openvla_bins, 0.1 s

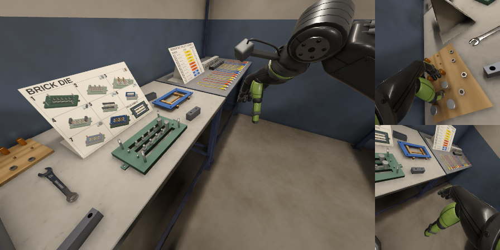R 184 -52 405, 0 79 62, 0 -62 79, 96, tips 15 -12 123, 21 106 124, 4 106 125, -13 107 122, -28 104 102. L -726 143 402, 0 79 62, -31 59 -75, 34, tips 15 -22 124, 23 -71 125, 7 -72 125, -10 -40 66, -22 -39 59. Base. Camera 441, 0 -78 -62

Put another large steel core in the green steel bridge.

128 128 128 128 128 128 255 128 128 128 128 128 128 128 128 128 128 128 128 128 128 128 128 129 129 128 128 128 90 128 128 128 128 128 128 128 128 128 128 128 128 128 128 128 128 128 128
